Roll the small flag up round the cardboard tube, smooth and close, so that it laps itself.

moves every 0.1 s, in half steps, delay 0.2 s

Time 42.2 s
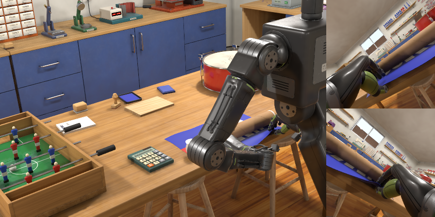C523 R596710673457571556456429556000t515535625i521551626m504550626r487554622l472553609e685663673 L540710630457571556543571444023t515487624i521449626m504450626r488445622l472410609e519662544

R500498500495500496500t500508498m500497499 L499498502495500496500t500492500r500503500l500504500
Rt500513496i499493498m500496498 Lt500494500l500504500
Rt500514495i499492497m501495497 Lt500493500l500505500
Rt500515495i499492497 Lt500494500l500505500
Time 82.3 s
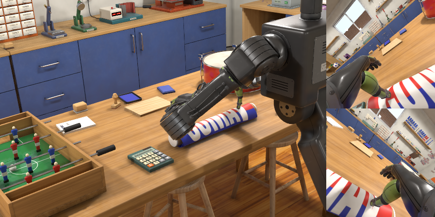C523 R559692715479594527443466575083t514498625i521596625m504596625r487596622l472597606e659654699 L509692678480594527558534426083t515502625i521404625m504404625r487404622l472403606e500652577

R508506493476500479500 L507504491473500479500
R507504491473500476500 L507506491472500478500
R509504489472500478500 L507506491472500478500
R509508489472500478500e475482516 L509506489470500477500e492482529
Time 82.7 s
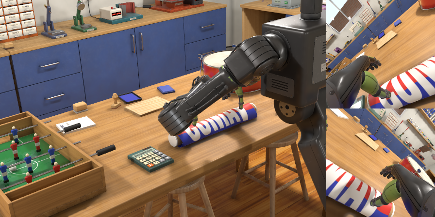C523 R561693713492599511440487579083t514498625i521596625m504596625r487596622l472597606e656652701 L511693676492599510561512422083t515502625i521404625m504404625r487404622l472403606e498650580

R507510491472498478500 L507510491472500478500e494484531
R506520492475498480500 L506520492475500480500
R506530492479500484500 L506532492479500484500
R506544492489500491500 L506544492489500491500
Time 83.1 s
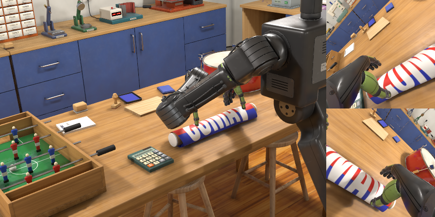C523 R563696710509599489439514578083t514498625i521596625m504596625r487597622l472597606e651649704 L512696673509599488561485422083t515502625i521404625m504404625r487404622l472403606e497647586

R507552491497500498500 L507552491
R515536481 L515534481
R521508473 L522508472
R521488473 L521488473
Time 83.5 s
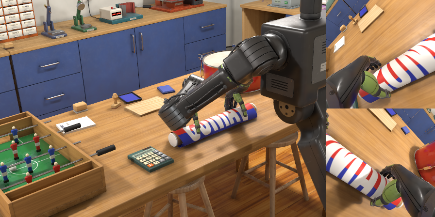C523 R565706708515597481440524577083t514498625i521596625m504596625r487597622l472597606e649651703 L514706671515597480559476423083t515502625i521404625m504404625r487404622l472403606e499649588

R519476479 L517476478
R515472481 L515472481
R516472479 L515472481
R517474478 L516474479
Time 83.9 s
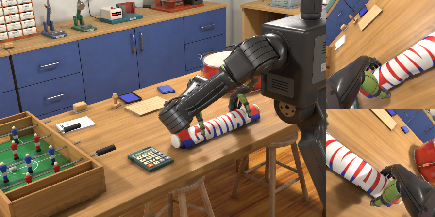C523 R569703703514597482440523577083t514498625i521596625m504596625r487597622l472597606e653652702 L518703666514597481560476423083t515502625i521404625m504404625r487404622l472403606e498650584

R517476478 L518476476
R518478476 L520478475
R520480475 L520480475e492492491
R521482473 L520482475
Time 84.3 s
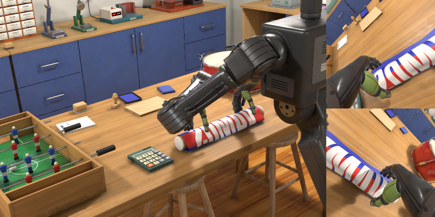C523 R572698698514597482440523577083t514498625i521596625m504596625r487597622l472597606e655651702 L522698661514597481560476423083t515502625i521404625m504404625r487404622l472403606e497649581

R520482475e510494503 L521482476
R517480478e506492505 L519480479
R514478483 L514480483
R507484491 L507486491
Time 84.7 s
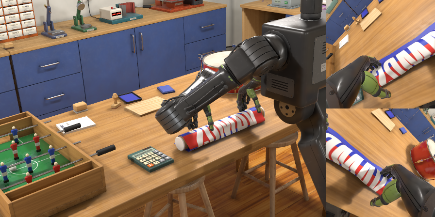C523 R576694693514597482440523577083t514498625i521596625m504596625r487596622l472597606e658651702 L526694656514597481560476423083t515502625i521404625m504404625r487404622l472403606e496648579

hold
hold
hold
hold
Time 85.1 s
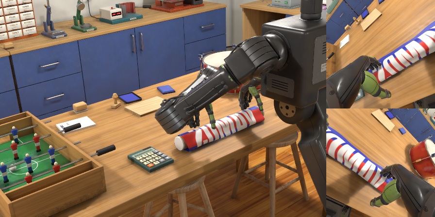C523 R578692692515597482440523577083t514498625i521596625m504596625r487597622l472597606e659650703 L527692655515597481560476423083t515502625i521404625m504404625r487404622l472403606e496647578

hold
R500500500 L499498502
R489506514 L489504514
R477514530 L477512530
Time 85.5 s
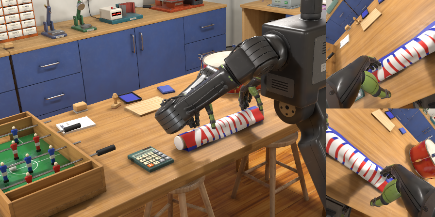C523 R578692692515597482440524577083t514498625i521596625m504596625r487597622l472597606e658650703 L527692655515597481559476423083t515502625i521404625m504404625r487404622l472403606e496647578

R470528542 L470528542
R470542542498500499500 L470542542
R482552524 L483552522
R499554502 L499554502
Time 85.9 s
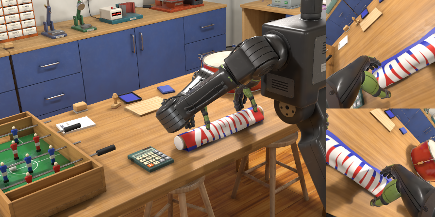C523 R572697699515597481440524577083t514498625i521596625m504596625r487597622l472597606e656650703 L522697662515597481559476423083t515502625i521404625m504404625r487404622l472403606e496648582

R514534483 L514534483
R521508473 L521508473
R520488475 L520488475
R518478481 L516478479
